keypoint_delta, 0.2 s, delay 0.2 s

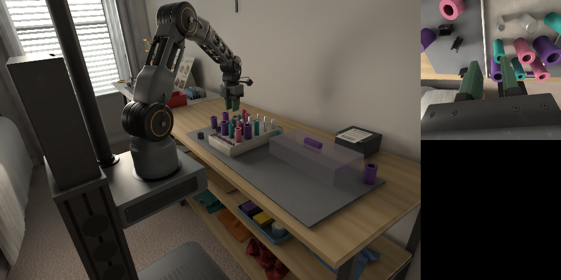R 70 352 1064, 0 100 0, 67 0 -74, 29. Base. Camera 510, -4 43 90, 100 8 0

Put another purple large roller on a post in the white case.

R489518590486500513512500484 B500500500
